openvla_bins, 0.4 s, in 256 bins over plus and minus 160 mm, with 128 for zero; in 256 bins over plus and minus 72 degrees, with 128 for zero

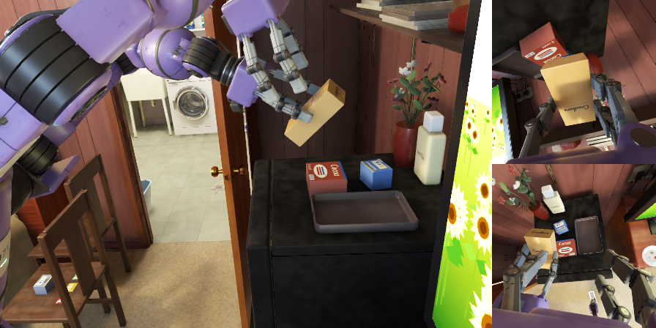R 85 -159 682, 50 76 42, -34 62 -71, 101. L 128 -122 819, 90 43 0, 25 -54 81, 68. Camera 1565, -9 -91 -41

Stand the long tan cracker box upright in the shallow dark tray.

156 119 145 128 127 121 201 125 136 108 128 147 107 130
